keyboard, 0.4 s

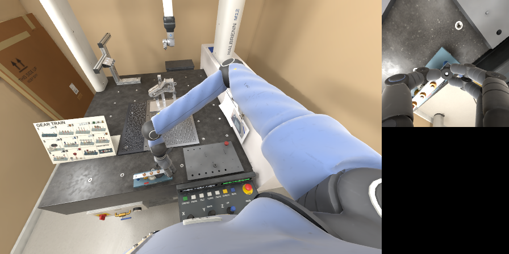R -157 806 349, 0 100 0, 78 0 -63, 15, tips 0 -20 157, 15 19 159, -15 17 159. Base. Camera 872, 0 75 66, 100 0 0

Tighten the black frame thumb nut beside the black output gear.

> d1 w1 e42 x15 thumb 0 1 0 index 0 -1 0 middle 0 -2 0
